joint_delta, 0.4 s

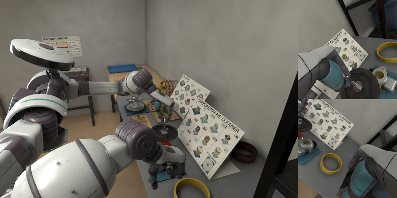R joints 108 110 -65 127 -87 65 -166, 479 -539 270, -1 0 -100, 100 8 -1, 49, tips 22 10 153, 21 105 155, 8 54 93. L joints 104 18 -62 114 53 -93 53, 643 -161 250, 2 -6 -100, -86 51 -5, 0, tips 22 -46 152, 25 -67 154, 9 -55 79. Torso joints 420. Base. Camera 276 -925 774, 31 85 -43, 94 -35 -1

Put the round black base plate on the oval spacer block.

R500500498500500498500499t500500500i501500500m500500500 L511415471451495527478501t503489496i502511496m500500500 T501
